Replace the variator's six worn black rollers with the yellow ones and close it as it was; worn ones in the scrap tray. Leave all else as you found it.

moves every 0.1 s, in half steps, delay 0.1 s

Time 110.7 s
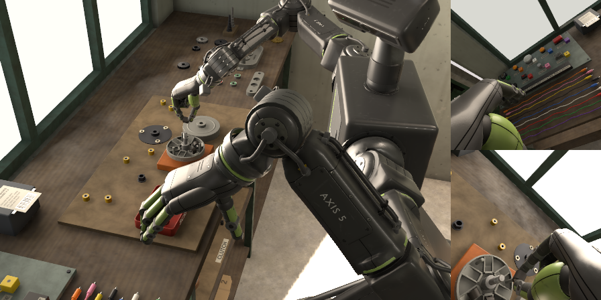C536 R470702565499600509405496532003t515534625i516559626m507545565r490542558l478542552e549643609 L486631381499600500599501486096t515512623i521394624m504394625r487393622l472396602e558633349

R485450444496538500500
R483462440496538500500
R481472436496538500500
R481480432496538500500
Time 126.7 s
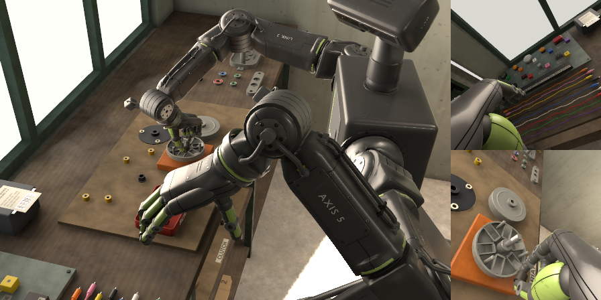C536 R470716546510600499545497589003t515534624i516559626m507545564r490542558l478541552e507640568 L486631381499600500599501486096t515512623i521394624m504394625r487393622l472396602e558633349

R475510431500464506500e481504444
R477512438498464506500e485502450
R479516444498464506500
R481522450498464506500
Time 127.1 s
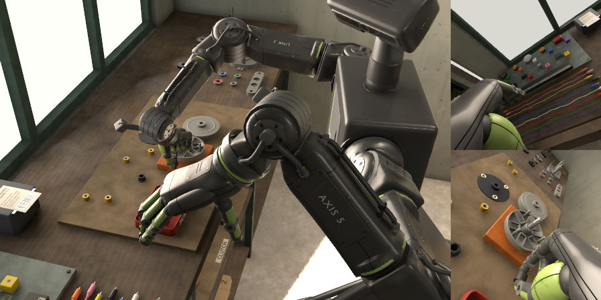C536 R463718529507600501519498598003t515534624i516559626m507545564r490542558l478541552e502640555 L486631381499600500599501486096t515512623i521394624m504394625r487393622l472396602e558633349

R483528454498464504500
R487534462498466504500
R489540468498466506500
R493544476498470504500e498534494
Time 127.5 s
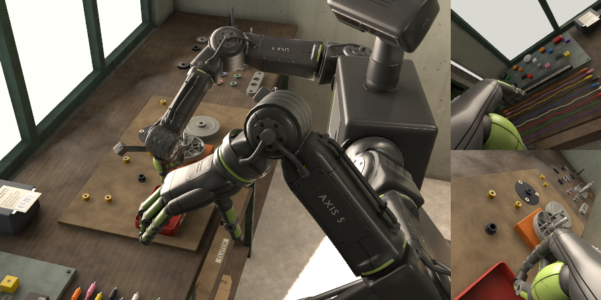C536 R459724519503600501492499600003t515534624i516559626m507545564r490542558l478541552e500643548 L486631381499600500599501486096t515512623i521394624m504394625r487393622l472396602e558633349

R496546486498476502500e502544504
R498536496498486502500e502540508
R500522500498494502500e502530506
R502510502t501504499i501496499e502520506
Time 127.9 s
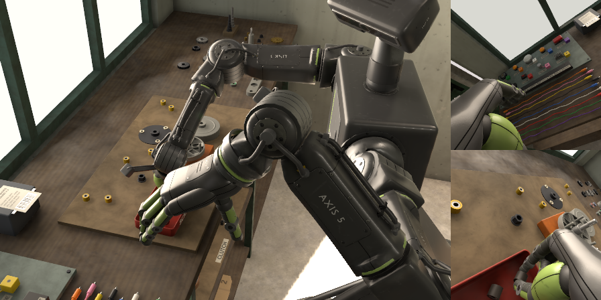C536 R457734515501600500475500597003t515534624i516559626m507545564r490542558l478541552e500651548 L486631381499600500599501486096t515512623i521394624m504394625r487393622l472396602e558633349

Rt501500500i500499500
Rt500498500i500502500
Rt500496500i499504500
hold
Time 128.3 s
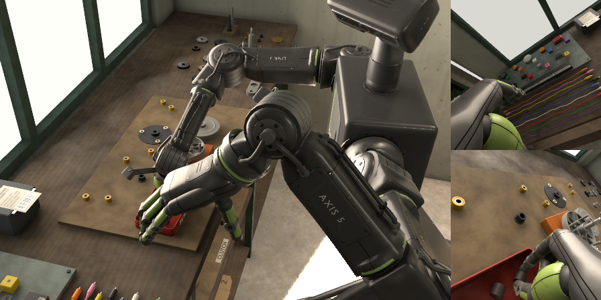C536 R457735515501600500474500597005t515533625i516560626m507545564r490542558l478541552e500654549 L486631381499600500599501486096t515512623i521394624m504394625r487393622l472396602e558633349

Rm500500501
Rm500499505r500499504l500500502
Rm500500504l500500503
Rm500499506l500499503
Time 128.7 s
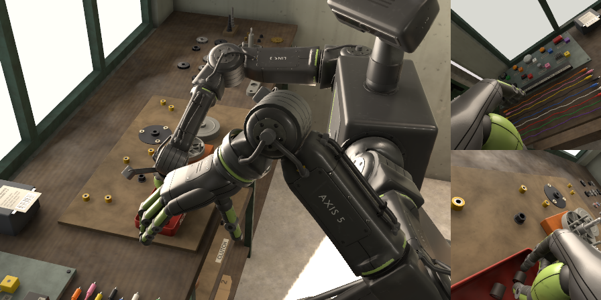C536 R457735515501600500474500597009t515530624i515564626m507544566r490542558l478541553e500654549 L486631381499600500599501486096t515512623i521394624m504394625r487393622l472396602e558633349

Rm500500505r500500502l500499502
Rm500499504r500500502l500500502
Rm500500502r500500502l500500502
Rm500500502r500500502
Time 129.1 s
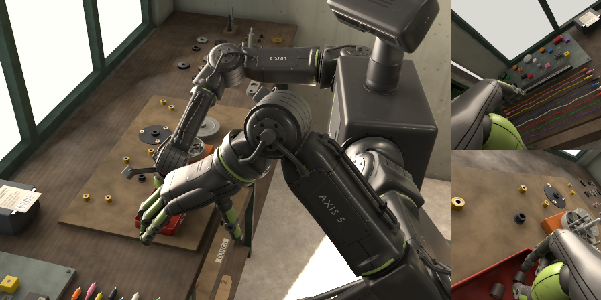C536 R457735515501600500474500597009t515530624i515564626m507543573r490541563l478540556e500654549 L486631381499600500599501486096t515512623i521394624m504394625r487393622l472396602e558633349

R502496500r500500502l500500501
R502490500l501500501
R500478502500494502500
R494464504498486504500r500499501
R482454506496468508500t500497500i500502499l500499501
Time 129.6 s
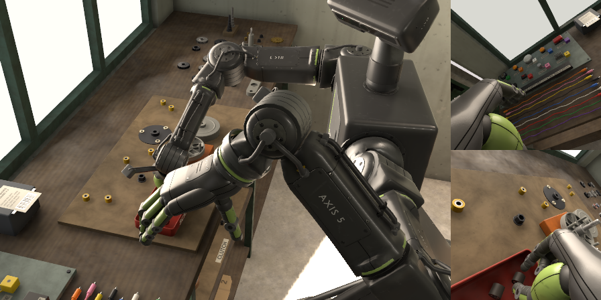C536 R457733515500600500472500596009t515530624i515564626m507544574r490541565l478540558e500652550 L486631381499600500599501486096t515512623i521394624m504394625r487393622l472396602e558633349

R466450513492448512500
R450454517488432514500t500498500e521454568
R436466519486422516500e528466573
R428480522484420514500l501500501e532488575
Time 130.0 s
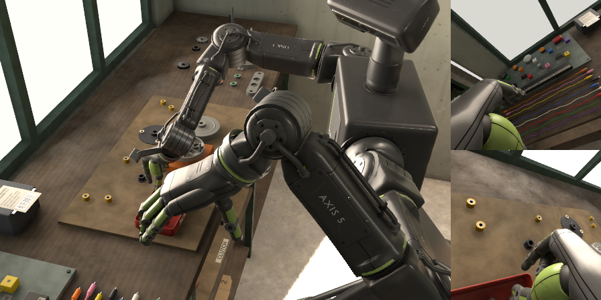C536 R449724517493600494440501580012t515527624i515565625m507544574r490540566l478539559e503644561 L486631381499600500599501486096t515512623i521394624m504394625r487393622l472396602e558633349

R422492522480418510500e534506571
R432502517482428508500e523518548
R450506513486448506500e513516524
R464506509488462504500e502506504
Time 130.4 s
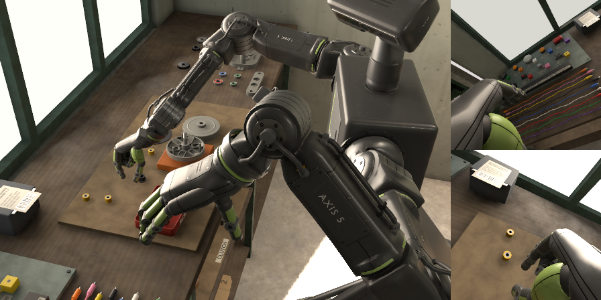C536 R433721520494597477406502533012t515527624i515566625m507544574r490540566l479539560e509644574 L486631381499600500599501486096t515512623i521394624m504394625r487393622l472396602e558633349

R470508509488466502500e496510496
R468506507490466502500e496524494
R470510507490468502500e498542496
R474516503492468502500e498568494
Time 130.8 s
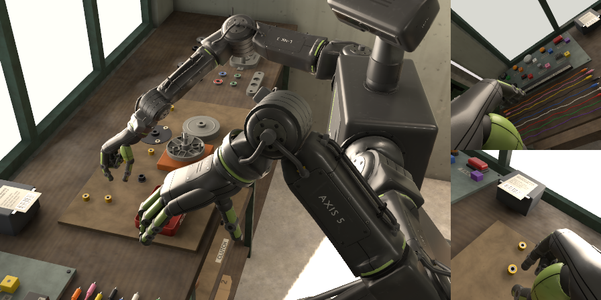C536 R426723521499595468400501506012t515527624i515566625m507544574r490540566l479539560e509646574 L486631381499600500599501486096t515512623i521394624m504394625r487393622l472396602e558633349

R476516503492468500500e502582488
R478518502492468500500e497586472
R480518502492468500500e491576452
R484522498492468500500e485560430
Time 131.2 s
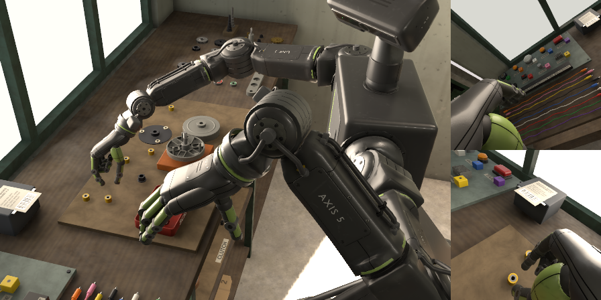C536 R420726522507593463401501483012t515527624i515566625m507544574r490540566l479539560e509662571 L486631381499600500599501486096t515512623i521394624m504394625r487393622l472396602e558633349

R490520498494474500500
R498512500
R502502502500496502500
hold
